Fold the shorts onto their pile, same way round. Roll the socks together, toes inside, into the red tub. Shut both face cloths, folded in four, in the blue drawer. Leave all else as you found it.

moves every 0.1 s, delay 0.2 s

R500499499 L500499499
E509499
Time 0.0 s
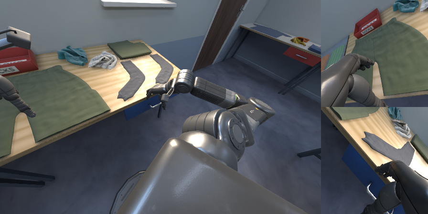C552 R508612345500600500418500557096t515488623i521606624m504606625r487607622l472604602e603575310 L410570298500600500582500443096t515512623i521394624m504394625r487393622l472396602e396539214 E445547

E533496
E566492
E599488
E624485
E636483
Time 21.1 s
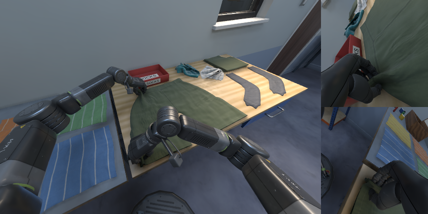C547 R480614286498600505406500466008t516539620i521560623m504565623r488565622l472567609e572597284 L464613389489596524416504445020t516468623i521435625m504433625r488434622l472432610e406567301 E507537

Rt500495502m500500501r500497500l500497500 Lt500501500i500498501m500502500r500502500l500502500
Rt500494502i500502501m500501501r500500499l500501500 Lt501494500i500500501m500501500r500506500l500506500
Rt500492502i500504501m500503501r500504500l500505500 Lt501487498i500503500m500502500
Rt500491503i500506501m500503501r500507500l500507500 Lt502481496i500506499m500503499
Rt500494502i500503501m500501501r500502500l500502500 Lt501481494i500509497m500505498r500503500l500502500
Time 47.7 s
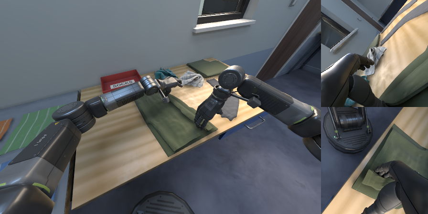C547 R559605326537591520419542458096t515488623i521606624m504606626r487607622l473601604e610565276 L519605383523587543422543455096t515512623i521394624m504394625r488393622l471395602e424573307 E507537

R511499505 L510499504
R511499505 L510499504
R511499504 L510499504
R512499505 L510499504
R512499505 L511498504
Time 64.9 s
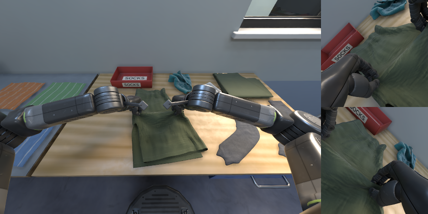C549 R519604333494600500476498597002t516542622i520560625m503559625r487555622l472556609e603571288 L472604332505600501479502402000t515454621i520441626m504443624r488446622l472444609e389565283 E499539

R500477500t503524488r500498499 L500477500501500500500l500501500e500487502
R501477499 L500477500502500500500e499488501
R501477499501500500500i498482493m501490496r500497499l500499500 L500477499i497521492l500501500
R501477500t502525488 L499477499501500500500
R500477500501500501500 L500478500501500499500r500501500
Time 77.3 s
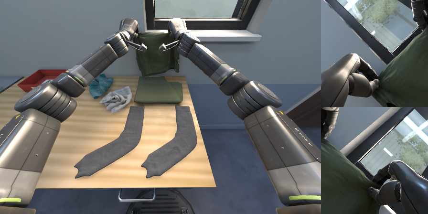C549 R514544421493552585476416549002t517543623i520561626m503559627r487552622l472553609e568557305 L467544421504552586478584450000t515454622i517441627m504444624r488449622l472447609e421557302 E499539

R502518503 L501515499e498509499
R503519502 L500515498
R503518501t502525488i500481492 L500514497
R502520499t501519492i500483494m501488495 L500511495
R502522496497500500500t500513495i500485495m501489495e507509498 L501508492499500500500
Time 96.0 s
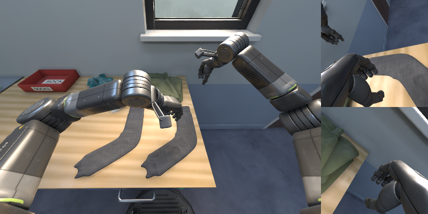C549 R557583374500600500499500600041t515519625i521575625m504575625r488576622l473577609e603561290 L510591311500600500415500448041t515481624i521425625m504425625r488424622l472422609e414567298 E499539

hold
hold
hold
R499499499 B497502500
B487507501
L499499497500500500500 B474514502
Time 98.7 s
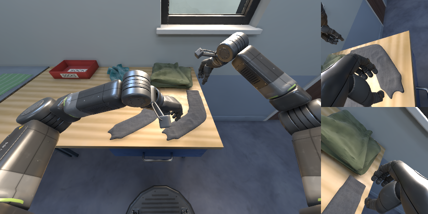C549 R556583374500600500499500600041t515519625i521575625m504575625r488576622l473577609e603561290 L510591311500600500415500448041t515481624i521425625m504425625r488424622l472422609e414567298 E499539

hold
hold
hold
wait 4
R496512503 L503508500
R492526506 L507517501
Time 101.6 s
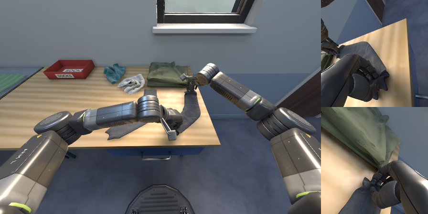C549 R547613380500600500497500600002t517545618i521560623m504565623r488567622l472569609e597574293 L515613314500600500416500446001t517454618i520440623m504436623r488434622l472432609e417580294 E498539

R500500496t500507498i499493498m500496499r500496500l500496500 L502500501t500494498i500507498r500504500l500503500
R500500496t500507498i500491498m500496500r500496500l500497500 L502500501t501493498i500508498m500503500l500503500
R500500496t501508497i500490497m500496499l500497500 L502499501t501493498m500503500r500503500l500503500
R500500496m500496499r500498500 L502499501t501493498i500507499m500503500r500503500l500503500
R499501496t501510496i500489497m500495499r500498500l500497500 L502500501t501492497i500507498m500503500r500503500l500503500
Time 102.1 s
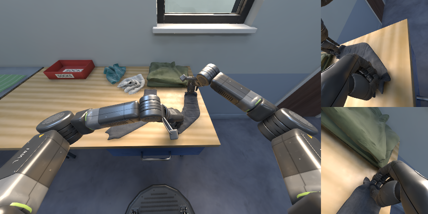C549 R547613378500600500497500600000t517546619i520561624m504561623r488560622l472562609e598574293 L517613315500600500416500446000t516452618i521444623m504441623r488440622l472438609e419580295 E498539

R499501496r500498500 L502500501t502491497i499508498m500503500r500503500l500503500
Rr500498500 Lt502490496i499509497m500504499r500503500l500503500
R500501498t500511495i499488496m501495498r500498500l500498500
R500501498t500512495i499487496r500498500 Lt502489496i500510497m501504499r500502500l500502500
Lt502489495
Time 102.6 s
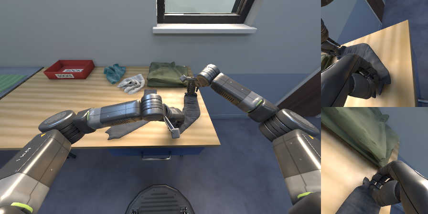C549 R547613377500600501497499600000t517546620i521560625m504558624r488557622l472558609e599574292 L518613316500600500416500446000t515452619i521445624m504444624r488445622l472443609e420580295 E498539

Li499510496m501505499r500501500l500502500
Rt501513494i500486495m500495498r500499500l500499500 Lt502488494i499511495r500502500
Lm500505498l500502500
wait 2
R497494498 L497494498i498511496
R495487498 L494486498
R493481499r500499500 L493481499
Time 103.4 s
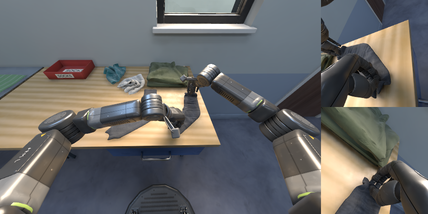C549 R547612377500600500497500600000t517546620i522560625m504557624r488555622l472556609e599574292 L517612316500600500416500446000t515451619i522445624m504445624r488448622l472447609e420579295 E498539

R493479499 L493480499t503488495i499512495m500504498
R493479498 L493480499
R493480499 L493481499r500501500
R495488499 L496487499m500505498e497490502
Ll500501500
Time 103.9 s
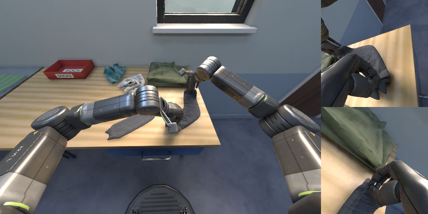C549 R544604376500600500497500600000t517546620i522560625m504557624r488554622l472556609e597571294 L514604315500600500416500446000t515451620i520445625m504446624r488448622l472447609e418576296 E498539

Li500513495
Lt503488494
hold
L499499499m501505498r500501500
B500505500
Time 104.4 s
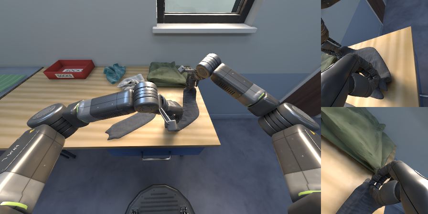C549 R543602376500600500497500600000t517546620i522560625m504557624r488554622l472556609e596570294 L514602315500600500416500446000t515451620i522446625m504446624r488449622l472447609e417573296 E498539

Lt503487494 B500517500
B500531500
R494497499 B500543500
Ll500501500 B501552500
B501559500
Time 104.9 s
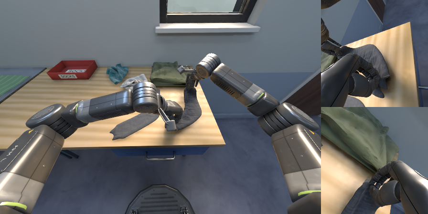C549 R542602376500600500497500600000t517546620i522560625m504557624r488554622l472556609e597570295 L513602315500600500416500446000t515451620i522446625m504446624r488450622l472448609e417573296 E498539

Li498513495 B501561499
B500559499
B500555500
B500547500
Lm500506498 B501537500
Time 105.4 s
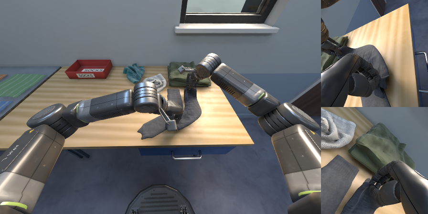C549 R544602376501600500497500600000t517546620i522560625m504557624r488554622l472556609e600570295 L514602315500600500416500446000t515451620i522446625m504446624r488450622l472448609e421573296 E498539

B501525500
Lr500501500 B500512500
Lt503486493
Li498513495l500501500
hold
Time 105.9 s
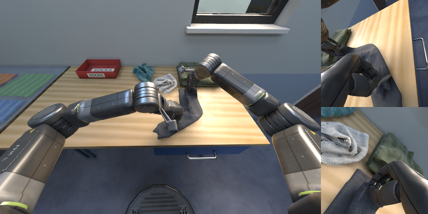C549 R544602376501600500497500600000t517546620i522560625m504557624r488554622l472556609e598570294 L515602315500600500416500446000t515450620i522446625m504449624r488451622l472448609e418573296 E498539

hold
Li498514494r500498500l501498500
hold
Ll500498500
Lt502492497i498510496m500503499
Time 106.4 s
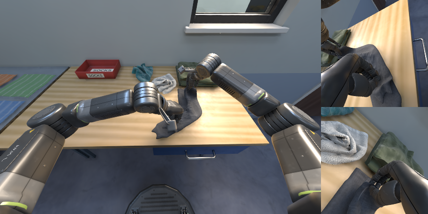C549 R544602376500600500497500600000t517546620i522560625m504557624r488554622l472556609e597570294 L514602315500600500416500446000t515450620i522446626m504449624r488450622l473448609e417573296 E498539

Lt501500500i498505498m500500499
Lt500507503i499502500m500498501
Lt500508502i500501500m500497501r500499500l500499500
Lt500514502i500495500m500492501r499492501l499492501
L500500499t500521502i501485501m500484502r500486500l499487501
Lt500521501i500481500m500487499r500483500l500484500
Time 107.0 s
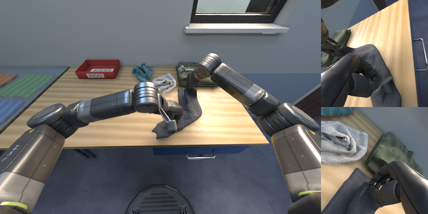C549 R544602376500600500497500600000t517546620i522560625m504557624r488554622l472556609e597570294 L514602315500600500416500446000t514456622i522446626m504446625r488449622l472447609e417573296 E498539

Lt500515501m500487500r501489499
L499500500r500490500l501492499
L499500500500499500500l501494499
Lt501500500i499500499r500496500
L500500499
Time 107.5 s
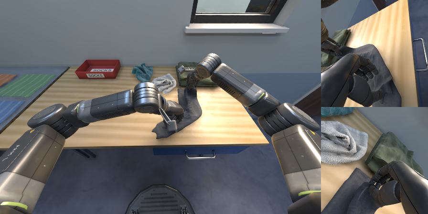C549 R544602376500600500497500600000t517546620i522560625m504557624r488554622l472556609e597570294 L514602316500600500416500446037t514479624i522427626m504428625r488429622l472428609e417573296 E498539

Ll500499500
L500502499
L500507499
L499512499
L499513499
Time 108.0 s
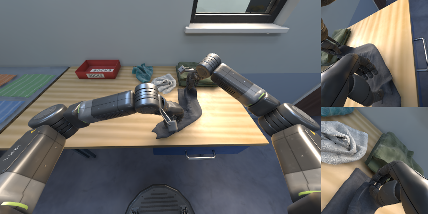C549 R544602376500600500497500600000t517546620i522560625m504557624r488554622l472556609e597570294 L514603316500600500416500445036t515479624i521427625m504428626r488427622l473425609e417574296 E498539

L499513499
L499513499
L499512499
hold
hold
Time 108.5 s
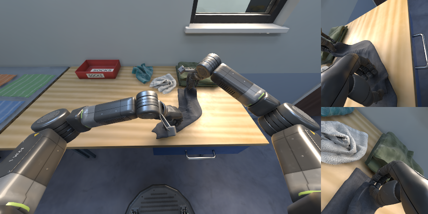C549 R544602376500600500497500600000t517546620i522560625m504557624r488554622l472556609e597570294 L514611316500600500416500445036t515479624i521427625m504428626r488427622l473425609e417578295 E498539

hold
Lt500497501i500503501m500503500r500503500l500503500
Lt500492499i500503500m500503499r500506500l500505500
Lt501480495i500509498m501506498l500506500
Lt502474492i500514497m501509498r500506500l500506500
Lt503476491i500514496m500509498
Lt502486495i500509498m500507499r500504500l500504500
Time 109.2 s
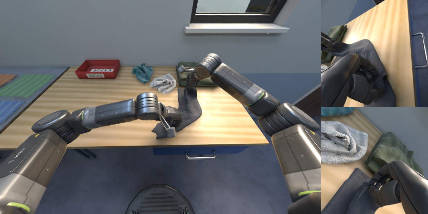C549 R544602376500600500497500600000t517546620i522560625m504557624r488554622l472556609e597570294 L514612316500600500416500445025t515471623i521431625m504431625r488432622l473429609e417579294 E498539

Lt501490496i499508498m500506499r500504500l500504500
Lt501491497r500504500l500504500
Lt502484493i499513496m500506499r500504500l500504500
Lt502485493m500506499r500504500l500504500
Lt503480490i500517494m500508498r500504500l500504500
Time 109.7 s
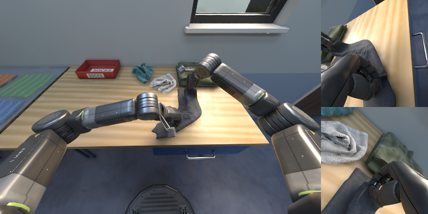C549 R544602376500600500497500600000t517546620i522560625m504557624r488554622l472556609e597570294 L514612316500600500416500445000t516454619i520439624m504441623r488438622l473436609e417579294 E498539

Lt503480489i500519493l500503500
Lt503478488i499520493m500507497r500503500l500503500
Lt502478487i499521492m501507497r500503500
Lt503477487i499522492m501507497l500502500
Lm501508497r500502500l500502500
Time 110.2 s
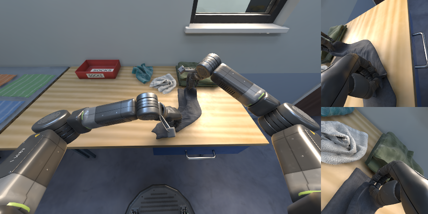C549 R544602376500600500497500600000t517546620i522560625m504557624r488554622l472556609e597570294 L514612316500600500416500445000t517452619i520439625m504445623r488444622l473442609e417579294 E498539

Lt502476486i497522491r500502500l500502500
Li496523491m500508497r500502500l500502500
Lt502475485i497524490r500502500l500502500
hold
Lm501507497r500501500
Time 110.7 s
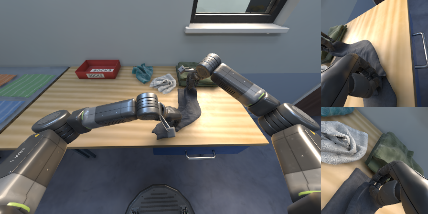C549 R544602376500600500497500600000t517546620i522560625m504557624r488554622l472556609e597570294 L514612316500600500416500445000t518451619i517439626m504447623r488447622l472445609e417579294 E498539

Lt499476486m500506497r500501500l500502500
Li489521491r500502500
hold
R499497499 L500495499l500501500
R499495498 L499488499i492523490m502507497r500501500l500501500
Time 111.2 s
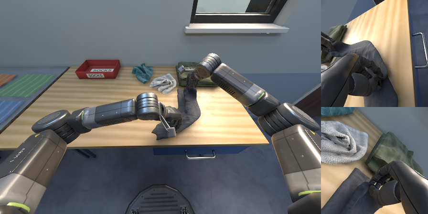C549 R544602376500600500497500600000t517546620i522560625m504557624r488554622l472556609e597570294 L514612316500600500416500445000t517446618i528441626m503450623r488449622l472447609e417579294 E498539

R499493497 L499483499t504480487i493524490
R499492497 L499481499
R498491498 L498481499
R498491499 L497481499i495526488
R497491499 L497482499t503479487i497528488
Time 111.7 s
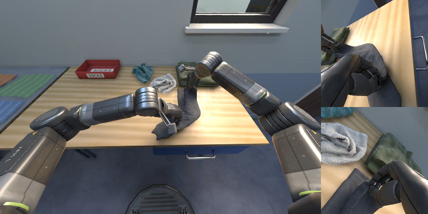C549 R543600376500600500497500600000t517546620i522560625m504557624r488554622l472556609e597569295 L514605316500600500416500445000t517445618i523438627m504449623r488450622l472448609e417576295 E498539

R496490499 L496483499m501508496
R494489498 L493484498
R493489498 L490484498
R493491499 L491487498r500501500l500501500
L495493498
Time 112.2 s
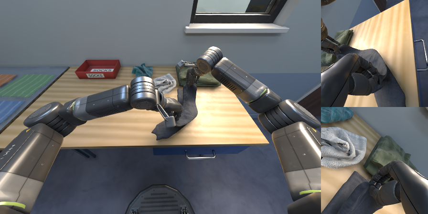C549 R542595376500600500497500600000t517546620i522560625m504557624r488554622l472556609e596567296 L512597315500600500416500445000t517445618i523438627m504449624r488450622l472448609e416571296 E498539

hold
R500498499
hold
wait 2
R498507499 L497506498
R497516499 L495514496
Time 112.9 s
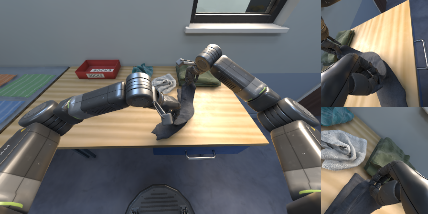C549 R540594376500600500497500600000t517546620i522560625m504557624r488554622l472556609e594566296 L510595315500600500416500445000t517445618i523438627m503449624r488451622l472449609e415570296 E498539

R496521499 L494519495
R497520499 L493519495e491509493
R497519499 L494519495e491509493
R497519499 L494518495e491510493
R498517499 L496517496e495510495
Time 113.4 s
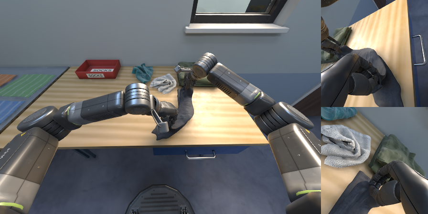C549 R539602376500600500497500600000t517546620i522560625m504557624r488554622l472556609e594570296 L508603314500600500416500445000t517445618i523438627m503449624r488451622l472449609e412574294 E498539

R499514499 L498513498
R500511499 L499511499
R500509500t500512495 L500510499t503480487
R499506500t500511496i498488496m500496499 L499506499t501488493i497523491m501505498r500498500l500498500
R499502501t500510496 L498502498t499504502i497513496m501499500r500494500l500494500
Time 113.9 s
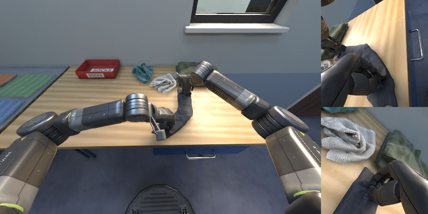C549 R539610376500600500497500600000t517546620i522560625m504557624r488554622l472556609e594574295 L507610313500600500416500445000t517445618i523438627m503449624r488451622l472449609e409578291 E498539

R499499501t500505498i499491497m500498499r500502500l500501500 L497500498t498519506i498504498m501492502r500492500l500492500
R500499502t499495502i500497499m500501500r500505500l500505500 L497500498t497519506i497506498m500493502r500493500l499494500
R500499502t499487503i500502500m500505501r500509500l500507500 L497500498t497528507i497502498m500487502r500491500l500493500
R499499502t499486503i500502500m500504501r500506500 L497499498t497519504i498503498m500493501r500496500l500496500
R499499502t499483503i500507501m500507501r500507500l500507500 L497499498t499517501i499495498m501489500r500493500l500492500
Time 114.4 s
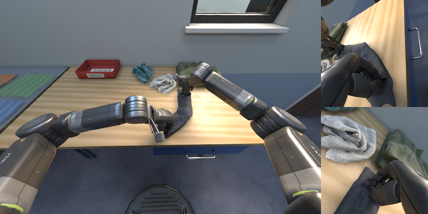C549 R539611377500600500497500600000t516544622i521558625m504558624r488557622l472559609e593575295 L506612312500600500416500445003t516460623i522441626m504443625r488443622l472442609e409579291 E498539

R499499502t499489501i500503500m500502500r500502500l500503500 L497499498t500501500i499498499m501494500r500498500l500497500
R500499502t500487501i500506500m500506500r500506500l500506500 L498499497t501501499i500492501m500490500r500493500l500493500
R500499501t500493500i500502500m500502500r500502500l501502500 L498499497t501497499i501495501r500496500
R500499501t500490500i500506500m500506500r500506500l501506500 L497499498t500503499i501493501m500491500r500493500l500493500
R499499501t500495500i500503500m500503500r500503500l500503500 L497499498t500502500i501497501m500495500r500497500l500497500
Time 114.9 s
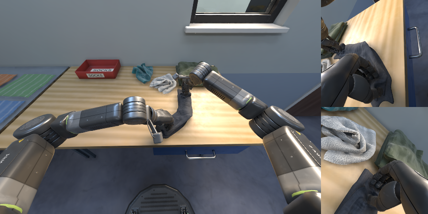C549 R539611378500600500497500600025t515525625i521565625m504565625r488565622l472568609e592575296 L505612311500600500416500445025t515474625i520436625m505431625r488435622l472433609e407579290 E498539

R499499502t500492499i500506500m500506500r500506500l500506500 L498499498t500505500i500494500m500494499r500494500l500495500
R500499502l500503500 L498499497i500496500r500496500
R500499502t501493499i500506500m500506500r500506500l500506500 L498499497t500506500i500493500m500496500r500494500l500494500
R500498502t501495500 L497499498t500504500m500501501r500497500l500497500
Rt501494500i500506500m500505500r500505500l500506500 L497499498t500506500i500492500m500500501r500495500l500495500
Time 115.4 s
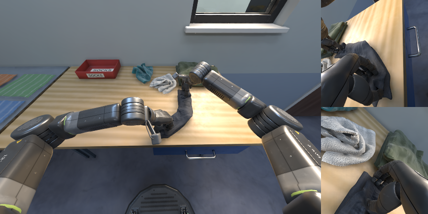C549 R539612380500600500497500600041t515516624i521571625m504572625r488572622l473574609e591574296 L503612310500600500416500445038t515478624i521428625m504422624r488427622l472426609e406579289 E498539

R500497501m500504500r500504500l500504500 L498498498t500503500m500501501r500497500
R505488499t500491500i500509500m500509500r500509500l500509500 L499492498t500508500i500490499m500495500r500492500l500492500
R511477496t500494500i500509500m500509500r500509500e510488498 L499485499t500509500m500492500r500491500l501493501
R516471494t500498501i500507500 L500481499i500495500
R516471493t500502501l500502500 L500481498i500499501l501498500
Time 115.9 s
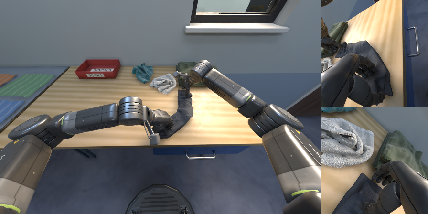C549 R540609380500600500497500600059t515507624i521581625m504581625r488581622l472584610e591574296 L503610310500600500416500445053t515486624i521417625m504420625r488419622l472417609e405578289 E498539

R515472493 L500481499l500498499
R515472494t500502500 L499481499i500501500
R515471494 L500481499
R514472494 L500481499
R509482495 L500488499
